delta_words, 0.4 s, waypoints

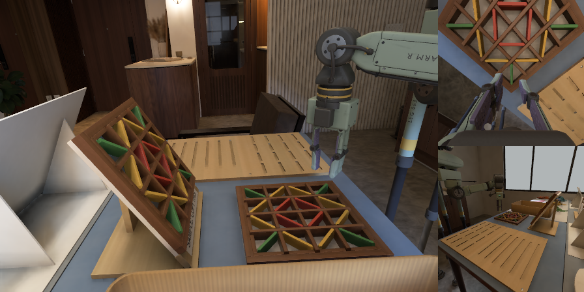R 224 270 521, 0 100 0, -72 0 69, 32. Base. Camera 354, -2 38 92, 100 5 0

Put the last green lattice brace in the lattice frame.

R right 12 up 74 tipaway 0 open 57 B500500500
